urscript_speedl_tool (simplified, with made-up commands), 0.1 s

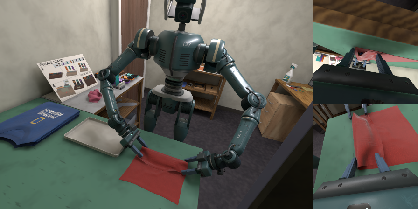R -6 600 558, 73 63 -28, -36 0 -93, 53. L 207 600 480, -73 63 26, -34 0 -94, 62. Base. Camera 1417, 5 49 87, 99 -11 0

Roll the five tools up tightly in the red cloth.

right: speedl(in_tool([0.002, -0.003, 0.002, 0.00, 0.00, 0.00]), a=5)
right: rq_move(155)
left: speedl(in_tool([0.000, 0.007, 0.006, 0.10, 0.00, -0.01]), a=5)
left: rq_move(134)
set_base([0.000, 0.000, 0.00])
